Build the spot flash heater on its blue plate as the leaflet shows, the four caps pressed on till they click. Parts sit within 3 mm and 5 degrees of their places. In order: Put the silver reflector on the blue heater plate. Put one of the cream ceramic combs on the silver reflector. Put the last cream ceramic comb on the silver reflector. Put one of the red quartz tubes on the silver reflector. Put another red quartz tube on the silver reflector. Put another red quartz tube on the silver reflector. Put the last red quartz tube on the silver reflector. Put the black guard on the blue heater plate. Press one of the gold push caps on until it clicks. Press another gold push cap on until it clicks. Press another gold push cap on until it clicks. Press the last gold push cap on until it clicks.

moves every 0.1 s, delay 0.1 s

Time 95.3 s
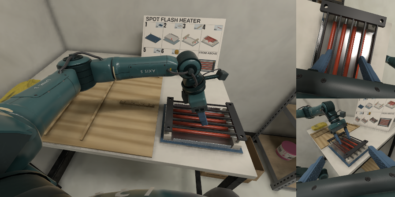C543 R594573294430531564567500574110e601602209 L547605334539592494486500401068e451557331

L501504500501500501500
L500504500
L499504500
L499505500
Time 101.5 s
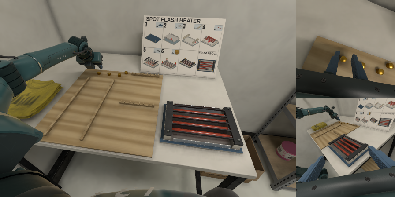C543 R594572294430531564567500574110e601602209 L425611423500582558600500499030e408555320

L499516500
L500513500
L501511499
L501507500
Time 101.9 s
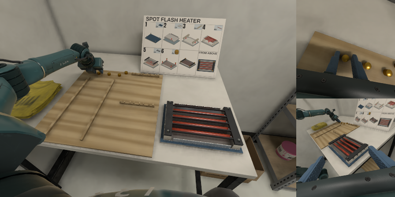C543 R594572294430531564567500574110e601602209 L425617423500582558600500499030e409557320

L500503500
hold
L500502500499500500470
hold
hold
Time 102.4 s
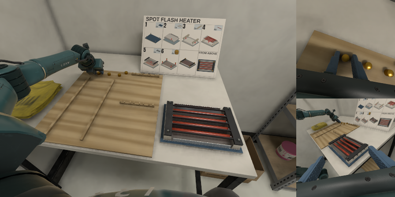C543 R594572294430531564567500574110e601602209 L425617423500582557600501499025e409558320

hold
hold
hold
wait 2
L501493500
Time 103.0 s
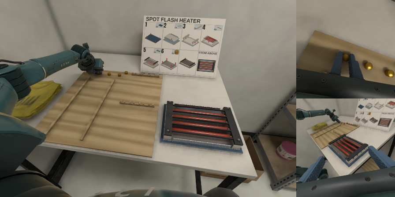C543 R594572294430531564567500574110e601602209 L425617423500582558600501499017e409558320

L502482499500501499500
L505467498501502500500
L512460494500504500500
L527468487500508500500
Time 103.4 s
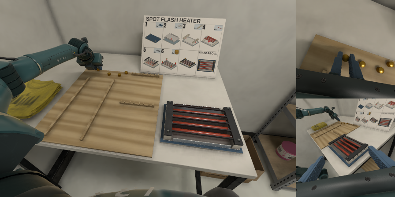C543 R594572294430531564567500574110e602602209 L428606422502582558600500496017e406553319

L541483480500512500500
L549494477500515500500
L551498476500515500500
L551499475500515500500
